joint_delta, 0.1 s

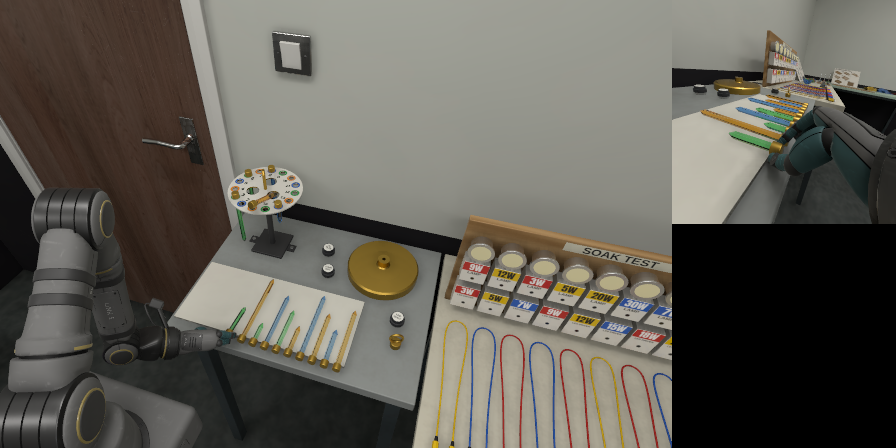R joints -20 52 8 137 77 -72 52, 374 -30 19, 64 -19 -74, 1 -97 26, 3, tips 13 27 104, 14 52 105, 4 34 53. Torso joints 579. Base. Camera -36 -402 847, 69 21 -69, 30 -95 1

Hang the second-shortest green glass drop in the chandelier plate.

R502458506520515502473497t501511496i502488496m500500500 B500500500
